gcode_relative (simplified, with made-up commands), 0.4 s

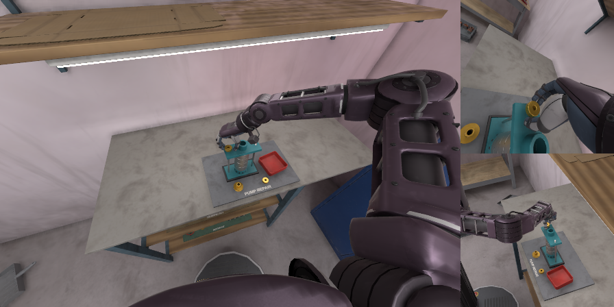R 493 -52 1093, 1 -1 -100, 39 92 -1, 32, tips 14 17 105, 20 61 105, 6 62 106, -8 35 50, -18 34 45. Base. Head -7 52. Camera 126 -13 1521, 62 -7 -78, -12 -99 0

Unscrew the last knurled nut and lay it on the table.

G91 G1 X-1.3 Y0.9 Z-1.2 A0.0 B0.4 C-31.0 S31.7
M100 (thumb) -0.7 1.0 0.0
M100 (middle) -1.0 -0.1 -0.1
M100 (ring) 0.1 -0.3 4.8
M100 (little) 0.2 -1.2 0.7
